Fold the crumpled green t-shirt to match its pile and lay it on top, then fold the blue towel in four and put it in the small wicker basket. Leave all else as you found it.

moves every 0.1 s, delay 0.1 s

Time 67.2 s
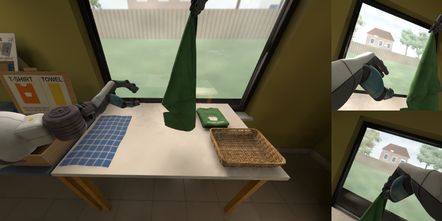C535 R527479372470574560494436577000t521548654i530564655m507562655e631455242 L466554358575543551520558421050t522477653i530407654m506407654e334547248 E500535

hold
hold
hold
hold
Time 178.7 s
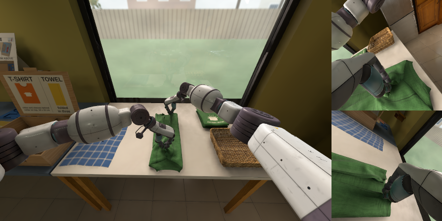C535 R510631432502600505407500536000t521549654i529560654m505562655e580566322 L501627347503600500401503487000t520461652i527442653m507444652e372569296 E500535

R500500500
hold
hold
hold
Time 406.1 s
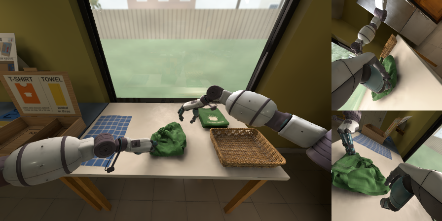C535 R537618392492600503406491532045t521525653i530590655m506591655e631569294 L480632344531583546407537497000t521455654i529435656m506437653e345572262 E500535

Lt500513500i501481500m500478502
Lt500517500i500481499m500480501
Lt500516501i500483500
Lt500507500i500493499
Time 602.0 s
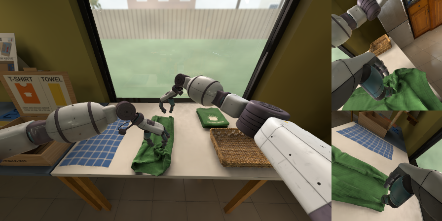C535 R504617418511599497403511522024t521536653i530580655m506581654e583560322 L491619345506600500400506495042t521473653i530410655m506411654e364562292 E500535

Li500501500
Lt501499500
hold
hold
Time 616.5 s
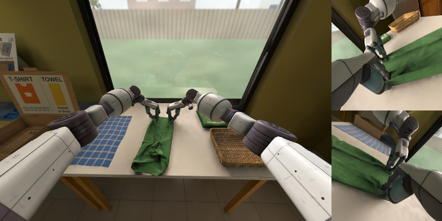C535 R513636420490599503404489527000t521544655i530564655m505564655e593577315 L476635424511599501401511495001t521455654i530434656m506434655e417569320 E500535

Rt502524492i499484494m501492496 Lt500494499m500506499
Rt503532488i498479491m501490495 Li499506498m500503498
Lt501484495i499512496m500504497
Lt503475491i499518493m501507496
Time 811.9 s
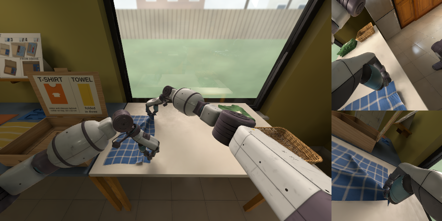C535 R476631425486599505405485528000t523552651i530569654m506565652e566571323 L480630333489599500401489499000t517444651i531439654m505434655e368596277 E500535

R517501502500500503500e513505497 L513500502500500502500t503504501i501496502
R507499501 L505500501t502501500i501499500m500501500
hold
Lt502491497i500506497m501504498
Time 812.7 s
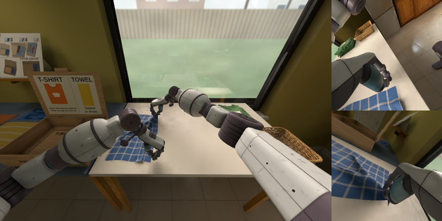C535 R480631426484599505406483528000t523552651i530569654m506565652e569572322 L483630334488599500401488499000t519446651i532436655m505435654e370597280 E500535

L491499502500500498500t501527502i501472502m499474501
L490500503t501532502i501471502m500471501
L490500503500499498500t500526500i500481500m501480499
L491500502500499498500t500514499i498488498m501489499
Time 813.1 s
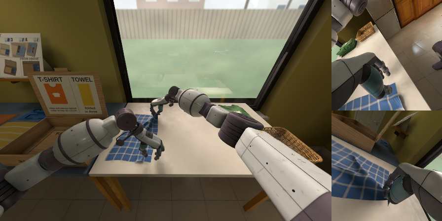C535 R480631426484599505406483528000t523552651i530569654m506565652e569572322 L480630335490599500401490499043t520473653i533410657m505409656e368596278 E500535

L492500502500500498500
L492500502500500498500t501502500i498496499
L492500502t501500501
L492500502500499498500i499500500
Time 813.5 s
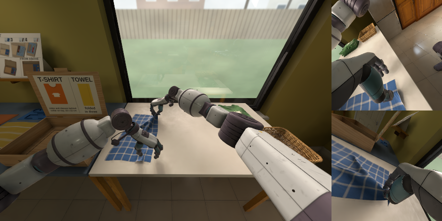C535 R480631426484599505406483528000t523552651i530569654m506565652e569572322 L476630335493600500400493498060t520482653i531402655m505402655e365596275 E500535

L493500502t501499501m501501500
L493501502t501499500
L493502501500500499500
L493502501500499498500
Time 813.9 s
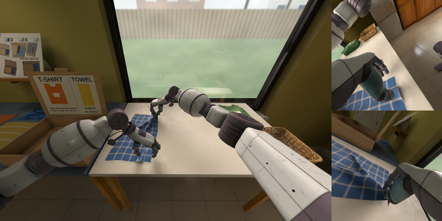C535 R480631426484599505406483528000t523552651i530569654m506565652e569572322 L473630336495600500400495497058t521481653i530402655m506403655e363595272 E500535

L493502502
L494502502
L495503502500500499500
L495504502
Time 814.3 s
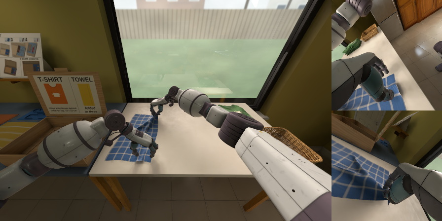C535 R480631426484599505406483528000t523552651i530569654m506565652e569572322 L470631337497600500400497496058t521481653i530402655m506403655e361595270 E500535

L494504501500499499500
L494504501500499499500
L496504501500500499500
L499502501500500499500
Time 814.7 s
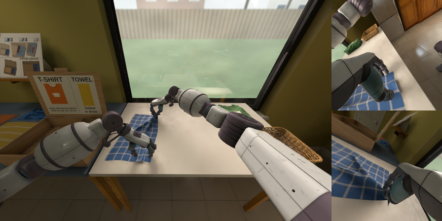C535 R480631426484599505406483528000t523552651i530569654m506565652e569572322 L468633338499600500400499496058t521481653i530402655m506403655e360595268 E500535

hold
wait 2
L500501500
L500503500
L499505500
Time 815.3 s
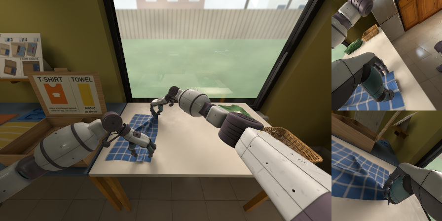C535 R480631426484599505406483528000t523552651i530569654m506565652e569572322 L468633338499600500400499496058t521481653i530402655m506403655e360596267 E500535

L499506500
L500507500
L500507500
L500506500
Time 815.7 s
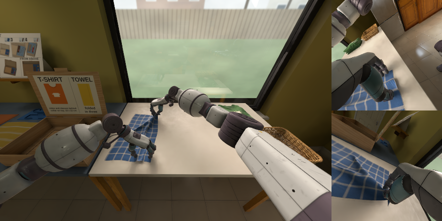C535 R480631426484599505406483528000t523552651i530569654m506565652e569572322 L468635338499600500400499496058t521481653i530402655m506403655e360596267 E500535

L500504500
Li499500500m499499500
hold
L499504500
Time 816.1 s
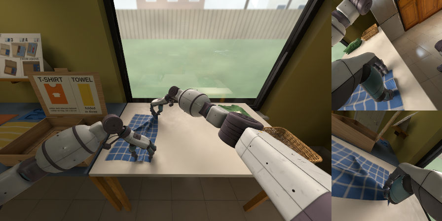C535 R480631426484599505406483528000t523552651i530569654m506565652e569572322 L468636338500600500400500496058t521481653i530403655m506403654e360597267 E500535

hold
Lt500498500i500502500m500501500
Lt500495500i500506500m500505500
Lt500492500i500509500m500509500
Lt500489500i500512500m500511500
L499505500t501496500i500503500m500501500
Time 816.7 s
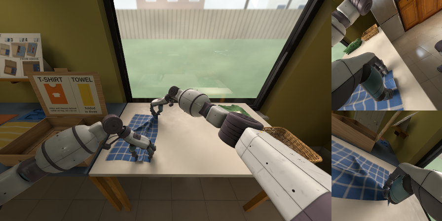C535 R480631426484599505406483528000t523552651i530569654m506565652e569572322 L468636338500600500400500496047t521476653i530408655m505409654e360597266 E500535

Lt501486497i500509498m500503499
Lt502477494i500515496m501507498
Lt502476494i500517496m501509498
Lt502483496i500512498m500507499
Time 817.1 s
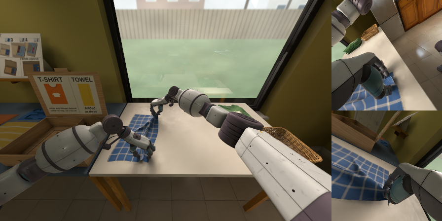C535 R480631426484599505406483528000t523552651i530569654m506565652e569572322 L468637338500600500400500496026t522462651i530417653m506414653e360597266 E500535

Lt500494499m500504500
Lt499502502i500500501m500502501
Lt499506503i500499502
Lt499507503i500498502m500500502
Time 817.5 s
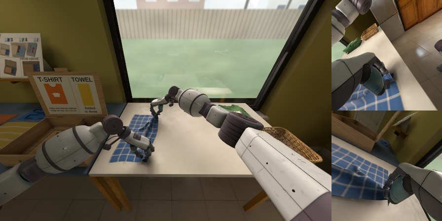C535 R480631426484599505406483528000t523552651i530569654m506565652e569572322 L468637338500600500400500496003t523449648i530428651m506422652e360597266 E500535

Lt499507503i500497502m500500502
Li500497501m500501501
Lm500501501
Lt500503501i500498501
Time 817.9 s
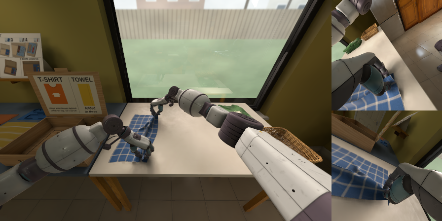C535 R480631426484599505406483528000t523552651i530569654m506565652e569572322 L468637338499600500400499496010t522455652i530426653m506424653e360597267 E500535

Lt500504501i500498501
L499503500t500503501i500499501
Lt500495499i500504499m500503500
Lt501485495i500510497m500506498
Lt502479492i500514495m500508497
Lm500506498
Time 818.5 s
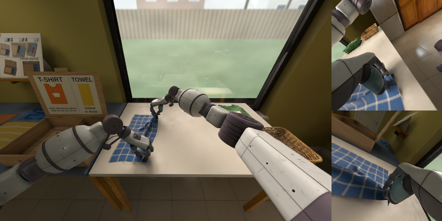C535 R480631426484599505406483528000t523552651i530569654m506565652e569572322 L468637338499600500400499496000t521449650i530430652m506429652e360597266 E500535

hold
Li499511496
Lt503486495m500502500
hold
Li500512496m500503500
Lt503485495i500513496m500503499
hold
Lt503484494i499513495m500503499
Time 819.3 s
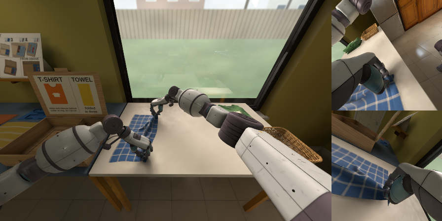C535 R480631426484599505406483528000t523552651i530569654m506565652e569572322 L468637338499600500400499496000t521448650i530430653m506432652e360597266 E500535

Li499514495m500504499
L501500500500500501500t503483494
L501497500
R501501501 L503493499500500501500
R502501501 L506490499500500502500t503482493i500515494m501505498
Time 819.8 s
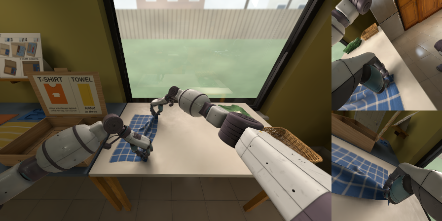C535 R480631426484599505406483528000t523552651i530569654m506565652e569572322 L468636338499600500400499496000t521448651i529430654m506433653e360597267 E500535

R503500501501500501500 L509490499500500503500i500516494
R504500501 L512493499500501503500e508496514
R508501501500500502500 L517495499500502504500m500505498
R510502501500500502500 L523496499500501504500
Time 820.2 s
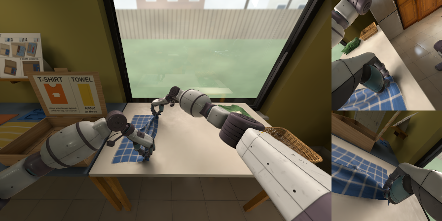C535 R482631426482598505406481528000t523552651i530569654m506565652e571573322 L473632337493600500400493497000t521448651i531431654m506433653e364596273 E500535

R515503501501500502500 L528497498499501505500
R517502500501500502500 L531497498500502505500
R517501501500500502500 L529498498
R512500501 L523499498500501502500
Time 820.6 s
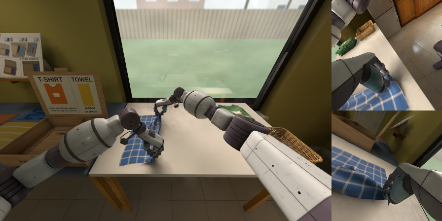C535 R488632427479598506406478528000t523552651i530569654m506565652e575575320 L485631336487599500401487499000t521448651i531431654m506433653e373598282 E500535

R506500500 L512500498
hold
hold
hold
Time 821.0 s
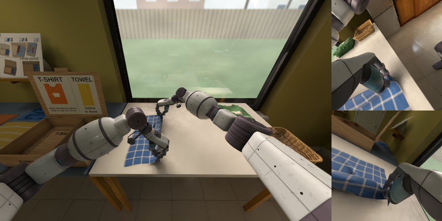C535 R490632427479598506407478528000t523552651i530569654m506565652e577575320 L488631336486599500401486499000t521448651i531431654m506433653e376598284 E500535

hold
R507499501501500501500 L507500500500500501500
R514498502 L514499499
R524498502500500502500 L523497498500500502500
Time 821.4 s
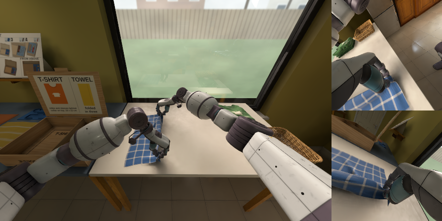C535 R493632427478597507407477528000t523552651i530569654m506565652e579576319 L491631336486599500401486499000t521448651i531431654m506433653e379599286 E500535

R529497502500500502500e517499496 L528497498500500502500
R532497502501500502500e520498495 L531497498500500502500
R532496502501500502500e518500495 L531497498500500502500
R532498501500500502500e517502494 L531497497500500502500
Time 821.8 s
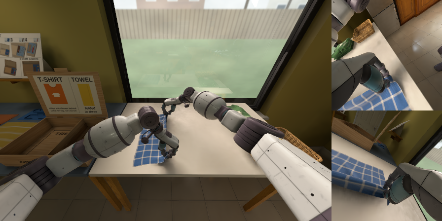C535 R506630428475597508407474527000t523552651i530569654m506565652e586576317 L504629335482598500402482499000t521448651i531431654m506433653e389600294 E500535

R532498501i499485494e516501495 L531498498
R532498502500500501500e515499495 L532499498500500501500
R531498501 L532499498
R532498501 L531499498
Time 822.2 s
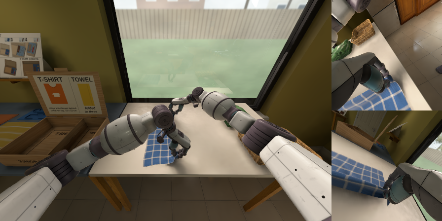C535 R519629428473596508408472527000t523552651i530569654m506565652e594576315 L517629335480598500402480499000t521448651i531431654m506433653e402601300 E500535

R532498501 L531498498
R532498501 L531499498
R532499500 L532499498
R532499501 L532499498
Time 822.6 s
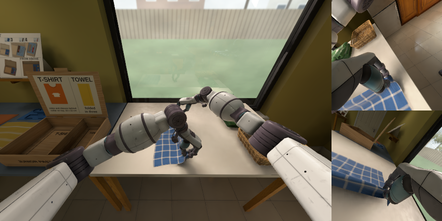C535 R531629428473596508408472527000t523552651i530568654m506565652e598576313 L529628334480598499402480499000t521448651i531431654m506433653e411601304 E500535

R531500501e510495496 L531499499
R525500501e508494498 L525500499
R518500501 L518501498
R509500501 L509501498
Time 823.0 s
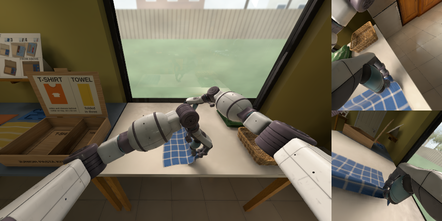C535 R544629427473596508408472527000t523552651i530568654m506565652e603575311 L541628334480598500402480499000t521448651i531431654m506433653e423601308 E500535

hold
hold
hold
hold
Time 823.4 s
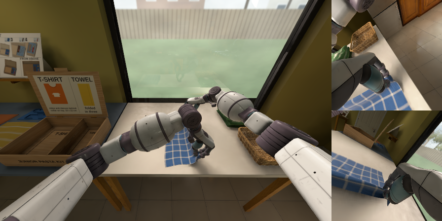C535 R545629427473596507408472527000t523552651i530568654m506565652e603574311 L542628334481598500402481499000t521448651i531431654m506433653e424601308 E500535

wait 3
R498499501 L499500499
R496496501500500498500 L498496499500500498500
R493492501500500496500 L496492499500500497500
R489486501499500494500 L492488499500500495500e486498497
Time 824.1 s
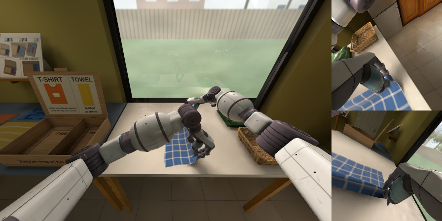C535 R544628427475597507407474527000t523552651i530568654m506565652e603573311 L542626334482598500402482499000t521448651i531431654m506433653e423602307 E500535

R485484501498500493500 L489486498500500494500
R482485501498500492500 L486487498500500493500
R481489501498500491500 L485491499500500493500
R481493501497500491500 L485494499500500492500
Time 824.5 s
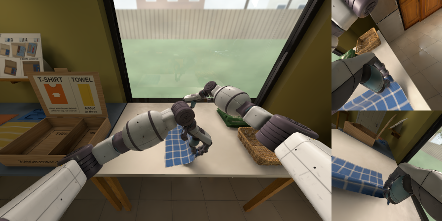C535 R539622427486599505405485528000t523552651i530569654m506565652e600567315 L538621334491600501400491499000t521448651i531431654m506433653e415602305 E500535

R480495501497500492500 L484496498499500492500
R478497501498500492500 L481498498499500492500
R478497501498500492500 L480498498500500491500
R477498500498500492500e481487510 L480500498500500491500
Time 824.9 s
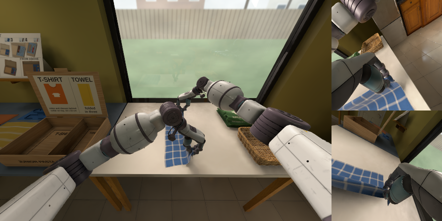C535 R532621427496600501404496528000t523552651i530569654m506565652e595564317 L532620334501600500400501499000t521448651i531431654m506433653e407605300 E500535

R478499500498501491500 L480501498500500492500
R479502500498500492500 L481503498500500492500
R480506500498500493500 L483507498499500491500
R481511500498500493500 L484512498500500491500
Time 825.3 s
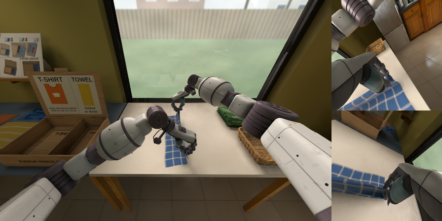C535 R523621427509600497404510528000t522552651i530569654m506565652e585559322 L524620333515599501401515499000t521448651i531431654m506433653e395610289 E500535

R483514500498500492500 L485515498500500492500
R486513500499500493500 L487514498500500493500
R489510500499500496500 L491511498500500495500
R495506500499500498500 L495507498500500497500
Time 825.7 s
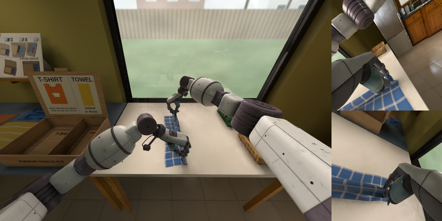C535 R518626426518598495406519528000t522552651i530569654m506565652e578559324 L520625333525597501403525499000t521448651i531431654m506433653e390614281 E500535

R499502501500500499500
hold
hold
hold
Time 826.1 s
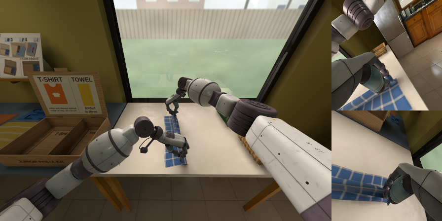C535 R516627426520598494406521528000t522552651i530569654m506565652e575559324 L518626333528596501404528499000t521448651i531431654m506433653e388615279 E500535

R504497501501500501500 L504498499500500502500
R510494501501500502500 L510495500500500503500
R519492501501500504500 L517492500500500505500
R523492501501499505500e521498495 L520491500499500506500
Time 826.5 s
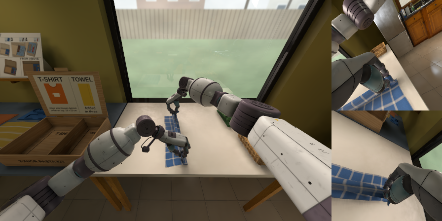C535 R519625426518598495406519528000t522552651i530569654m506565652e580559323 L521625333525597501403525499000t521448651i531431654m506433653e392614283 E500535

R526493502502499506500 L522493500499500507500
R526495502502499506500 L522496500500500507500
R526500502501499506500 L523499500500500507500
R526502502501499505500 L523502500500500507500
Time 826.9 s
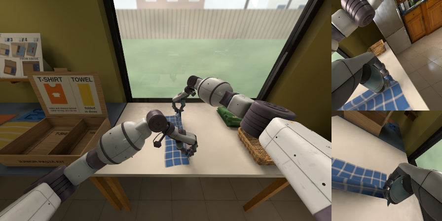C535 R530623427510600498404510526000t522552651i530569654m506565652e589560320 L530623333515599500401515499000t521448651i531431654m506433653e402611293 E500535

R526504502502499505500 L523504501500500507500
R527506502502499506500 L523505500500500507500
R525508502501499505500 L522507499500500506500
R523509502501499504500e507503496 L520509500500500505500
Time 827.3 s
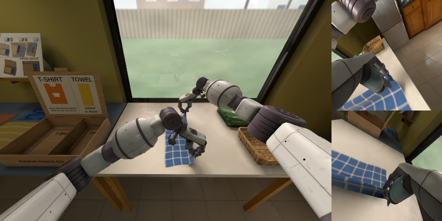C535 R540625427501600500403501525000t522552651i530569654m506565652e595564317 L540624334505600500400505499000t521448651i531431654m506433653e414609300 E500535

R522512501501499503500 L518512500500500505500
R521514501501499503500 L517515499501500504500
R516514501 L515514498500501503500
R511511501501500502500 L510511499500500502500
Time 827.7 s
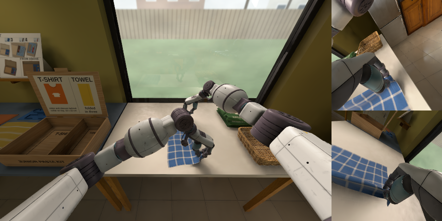C535 R550631427496600501403496523000t522552651i530569654m506565652e597567316 L547630334498600500400498499000t521448651i531431654m506433653e422609302 E500535

R505505501 L505505499
hold
hold
hold
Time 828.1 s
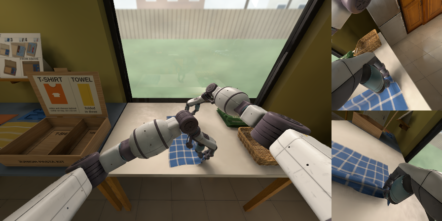C535 R552633427495600501403494523000t522552651i530569654m506565652e597568316 L549632334497600500400497499000t521448651i531431654m506433653e423609302 E500535

hold
Rt502518493 Lt503482493
R501500501t501507497i500495497m500505500 L500501499t502494497i499505497m500497500
Rt499484502i500514501m500514502 L501501499t501516502i499486501m500486501
R501500501t499470502i500520500m499529502 Lt501530503i499481501m500472502
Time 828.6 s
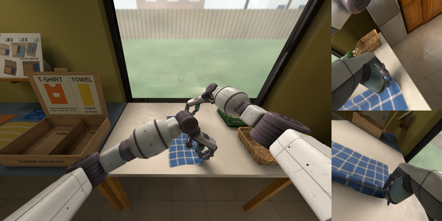C535 R552633427495600501403495523000t522552651i530569654m506566652e597568316 L549632334497600500400497499000t521448651i531431654m506432653e424609302 E500535

R501500501t499466502i500528501 L501500500t501534503i499473501m500475501
R501500501t499478501i500519501m500518501 Lt500522501i500482500
R501499500500499499500t500491500i500510500 L501499500m500494500
R502498500t500498500i500502500m500503500 L502499500
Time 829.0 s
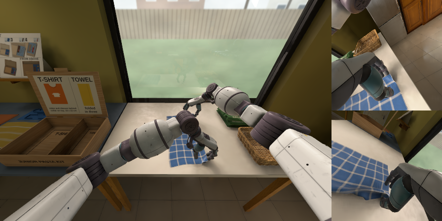C535 R553633428495600501403495523056t521519653i530597655m506595655e597567316 L550632334497600500400497499056t522480654i530404655m506404654e424609302 E500535

R502497500500499499500 L502497500m500499500
R502496500 L502496500
R500495500499499499500 L502494500
R500494500499498499500 L501494500
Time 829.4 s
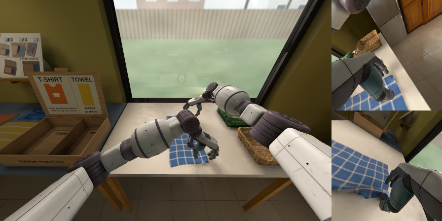C535 R554631428496600501403496522058t521518653i530597655m506597654e597566316 L551630334497600500400497499059t522482653i530403655m506403654e425609303 E500535

R498492500500498499500 L499492500
R498489500500498499500 L498489500500500499500
R497486499500497499500 L498487500
R496486499500497499500 L497487500
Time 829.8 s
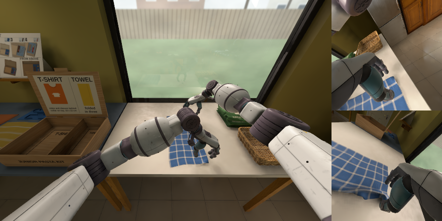C535 R553627428497600501402497519058t521518653i530597655m506597654e596564317 L551626334498600500400498499059t522482653i530403655m506403654e425607304 E500535

R497492500 L498491500e497494504
hold
hold
hold
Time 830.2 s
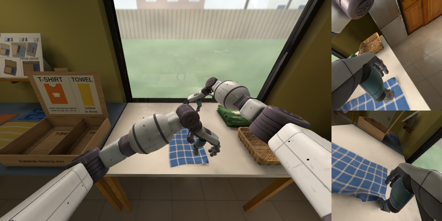C535 R552624427498600501401498517058t521518653i530597655m506597654e595563318 L550623334498600500400498499059t522482653i530403655m506403654e424606305 E500535

R494500500500499500500t500503500i500498500m500498500 L497500500t500498500i500502500m500502500
R488500499500498499500i500499500m500499500 L492500501500500499500t500497500i500501500m500501500
R482501499500497499500t501509499i500495499m500497499 L488502501t500491499i500505500m500503500
R479501500500497499500t500502500i500498500m500498500 L485504502500499500500t500498500i500502500
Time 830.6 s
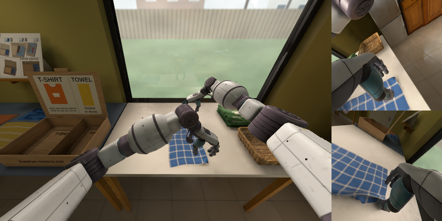C535 R549624427499600501401499515055t521521653i530596655m506596654e593563319 L548623334498600500400498499056t522480653i530404655m506404654e421606304 E500535

R479502500500497499500t500504500i500497500m500498500 L486505502t500495499i500504499m500503499
R482502500500497499500t499497501i500501501m500500501e487496506 L488506501t500502500i500499500m500501500
R487505500499497499500 L490507501i500499500
R489507500500497500500i500501500 L492509501500499500500m500499501
